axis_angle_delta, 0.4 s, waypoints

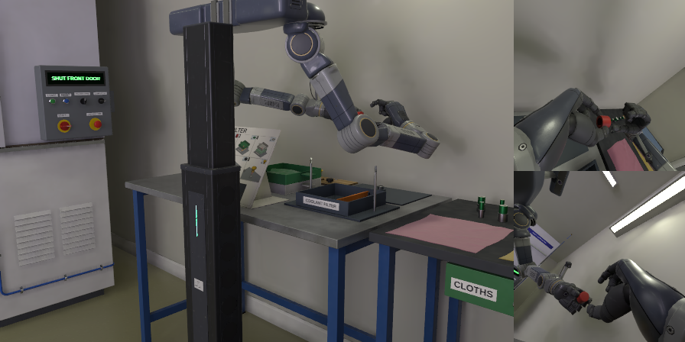R 463 -203 1177, 18 98 -10, 2 9 100, 30, tips 15 15 125, 15 77 125, 6 44 74, -10 40 66, -22 39 60. L 476 -126 1170, -20 -95 -24, -98 21 0, 9, tips 15 -30 124, 15 -64 126, 7 -45 63, -10 -42 56, -22 -42 51. Base. Camera -994 -1153 1270, 67 72 -17, 73 -68 -1

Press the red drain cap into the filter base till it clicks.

right position: 0.9 5.9 -0.5; rotation: -0.96 0.19 0.18 2.0; gripper: 3.0; thumb: 0.0 0.0 0.0; index: 0.0 0.0 0.0; middle: 0.0 0.0 0.0; ring: 0.0 0.0 0.0; little: 0.0 0.0 0.0
left position: 0.0 0.0 0.0; gripper: 0.0; thumb: 0.1 -1.4 -0.4; index: 0.2 1.3 -0.4; middle: 0.0 0.0 0.0; ring: 0.0 0.0 0.0; little: 0.0 0.0 0.0
base: 0.0 0.0 0.0
